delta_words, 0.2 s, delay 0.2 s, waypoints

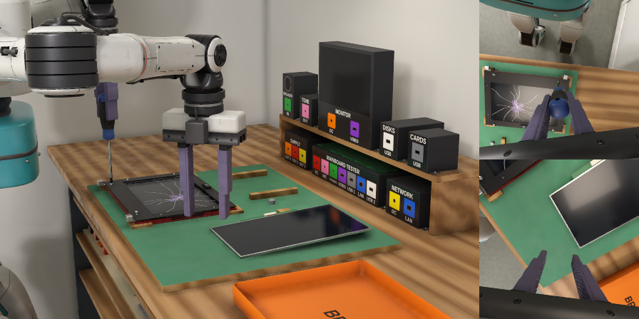R -61 391 1165, 0 100 0, 95 0 -30, 50. L -291 301 1563, 0 100 0, -61 0 79, 31. Base. Camera 489, 0 25 97, 100 2 0

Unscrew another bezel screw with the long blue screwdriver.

R right 1 down 1 away 1 L down 2 ccw 50 close 31 B500500499
